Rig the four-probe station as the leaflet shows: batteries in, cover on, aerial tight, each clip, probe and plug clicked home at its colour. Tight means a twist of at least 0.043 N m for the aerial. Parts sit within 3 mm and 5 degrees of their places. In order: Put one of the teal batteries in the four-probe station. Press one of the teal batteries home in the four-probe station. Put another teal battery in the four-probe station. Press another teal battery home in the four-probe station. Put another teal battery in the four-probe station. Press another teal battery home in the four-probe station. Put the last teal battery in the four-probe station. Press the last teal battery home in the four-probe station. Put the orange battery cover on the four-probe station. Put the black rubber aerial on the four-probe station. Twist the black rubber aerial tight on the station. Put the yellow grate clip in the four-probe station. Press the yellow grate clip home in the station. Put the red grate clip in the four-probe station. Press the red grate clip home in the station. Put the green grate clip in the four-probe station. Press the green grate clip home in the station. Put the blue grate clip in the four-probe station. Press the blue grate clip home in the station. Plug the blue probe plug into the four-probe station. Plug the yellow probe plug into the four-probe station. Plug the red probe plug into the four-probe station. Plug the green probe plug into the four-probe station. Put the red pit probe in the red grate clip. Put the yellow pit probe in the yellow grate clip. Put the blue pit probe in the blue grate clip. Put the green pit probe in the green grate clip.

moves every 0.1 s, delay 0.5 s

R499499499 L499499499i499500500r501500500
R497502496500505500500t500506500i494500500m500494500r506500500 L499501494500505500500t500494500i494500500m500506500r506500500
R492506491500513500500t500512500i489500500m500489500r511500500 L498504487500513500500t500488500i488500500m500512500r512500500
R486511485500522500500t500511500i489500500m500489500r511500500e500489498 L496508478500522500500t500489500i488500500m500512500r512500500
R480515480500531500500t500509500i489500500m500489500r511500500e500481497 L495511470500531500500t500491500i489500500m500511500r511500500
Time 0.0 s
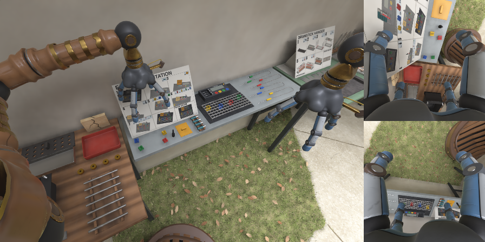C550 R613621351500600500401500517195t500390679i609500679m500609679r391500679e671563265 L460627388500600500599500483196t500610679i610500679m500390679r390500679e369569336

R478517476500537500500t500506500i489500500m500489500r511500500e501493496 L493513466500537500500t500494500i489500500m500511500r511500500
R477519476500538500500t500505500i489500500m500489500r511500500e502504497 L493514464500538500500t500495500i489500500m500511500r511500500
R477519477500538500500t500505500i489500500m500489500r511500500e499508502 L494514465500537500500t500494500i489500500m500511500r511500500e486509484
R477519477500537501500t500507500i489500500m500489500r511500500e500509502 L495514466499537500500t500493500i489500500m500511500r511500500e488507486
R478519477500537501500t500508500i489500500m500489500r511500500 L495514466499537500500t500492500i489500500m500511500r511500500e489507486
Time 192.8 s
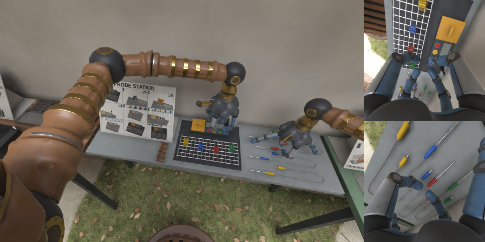C550 R627680356500600499521501598015t500482663i646500658m500518663r354500658e669587263 L551650378499600499434500575038t500529679i529500679m500471679r471500679e451567365

L498499499501500499500
hold
hold
L499500499
hold
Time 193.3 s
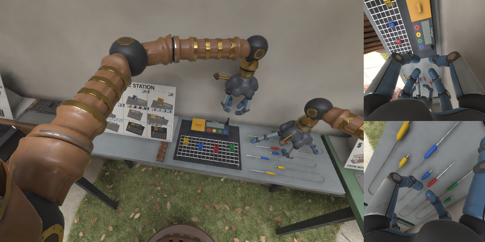C550 R627680356500600500521500598015t500482663i646500658m500518663r354500658e669587263 L563638388499600499461500592038t500529679i529500679m500471679r471500679e462563364

L499500499
hold
hold
hold
R492504499e497502507
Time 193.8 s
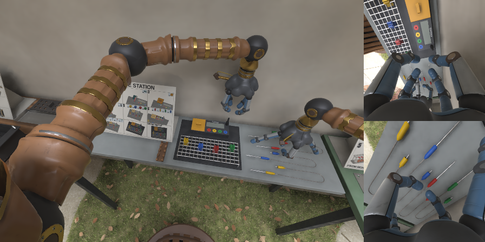C550 R627680356500600500521500598015t500482663i646500658m500518663r354500658e669587263 L564638388500600500461500592038t500529679i529500679m500471679r471500679e462563364

R484510499500499500500e495506510
R478515499e494511511
R477518499e493514512
R484516499
R492513499 L499499499
R497511499
R498509499
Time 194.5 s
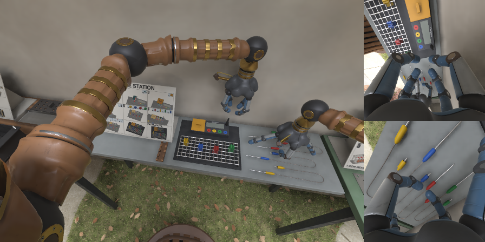C550 R623684356500600500520500598015t500482663i646500658m500518663r354500658e667590266 L564639388500600500461500592038t500529679i529500679m500471679r471500679e462563364

R499504499
hold
R500502499m500502502
Rm500502503
Rm499503503
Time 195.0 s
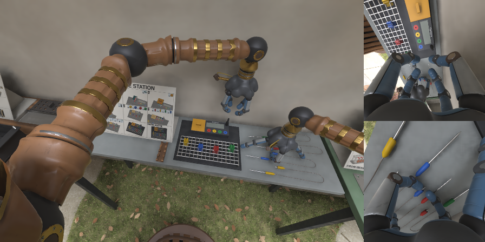C550 R617692356500600500520500598015t500482663i646500658m500517662r354500658e666595268 L564639388500600500461500592038t500529679i529500679m500471679r471500679e462563364

Rt500503500m499501503
Rt500505500m500498502
Rt500505500
Rt500505500m500498502
Rt500505500m500498502
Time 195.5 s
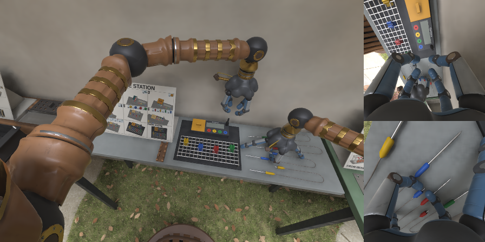C550 R617692357500600501520499598013t500482663i646500658m500515661r354500658e666595267 L564640388500600500461500592038t500529679i529500679m500471679r471500679e462563364

Rt500505500m499498502
Rt500505500m499498502
Rt500500499m499502501
Rt500502497i497500503m500499499r503500503
Ri492500506m500498498r507500506
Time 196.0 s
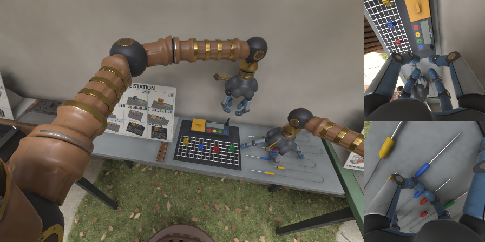C550 R617692357500600501520499598003t500489663i646500658m501511661r354500658e666595267 L564640388500600500461500592038t500529679i529500679m500471679r471500679e462563364

Rt500503498r508500506
Rt500503498i492500506m500497499r508500506
Ri492500506r508500506
Ri492500505r508500506
Ri492500505m499497498r508500506
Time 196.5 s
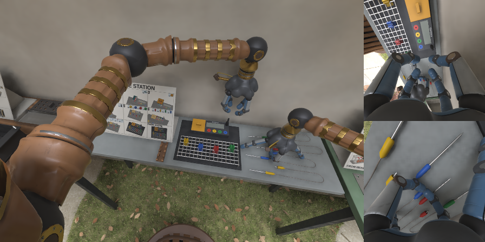C550 R617692357500600500520500598000t500492662i645500659m500509660r355500659e666595267 L564639388500600500461500592038t500529679i529500679m500471679r471500679e462563364

Rt500503498i492500505r508500505
Ri492500505r508500505
hold
hold
Ri492500505r508500505
